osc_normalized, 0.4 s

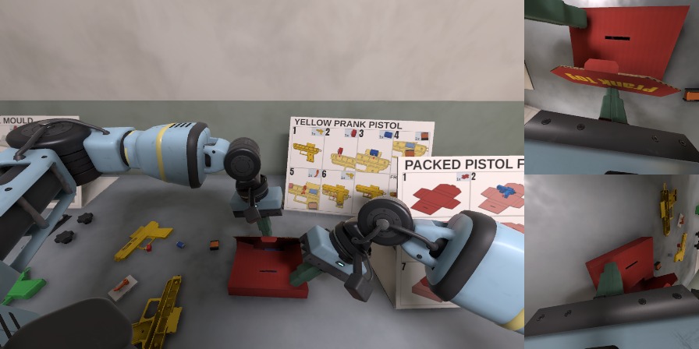R 442 87 844, -30 51 -81, -35 73 59, 0. L 509 190 855, 7 -24 -97, -30 92 -25, 0. Base. Camera 221 43 1229, 74 42 -53, 49 -87 0

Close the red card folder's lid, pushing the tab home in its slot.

[0.000, 0.000, 0.000, 0.000, 0.000, 0.000, 1.00, -0.120, -0.058, 0.039, 0.000, -0.078, -0.025, 0.99, 0.000, 0.000, 0.000]
